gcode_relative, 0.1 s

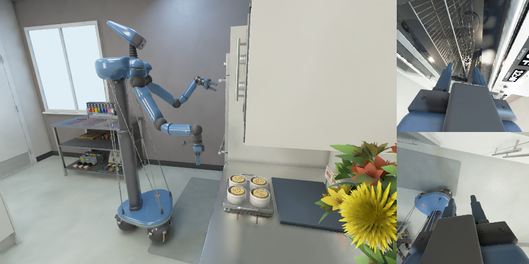R 468 -543 67, 1 0 -100, 0 -100 0, 37. L 722 159 495, 71 -64 -31, 5 -39 92, 47. Base. Camera 355 -1758 663, 10 95 -30, 99 -11 -2

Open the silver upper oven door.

T2 G91 G1 X15.9 Y11.0 Z18.4 A-4.7 B-0.7 C-0.6 S47.0
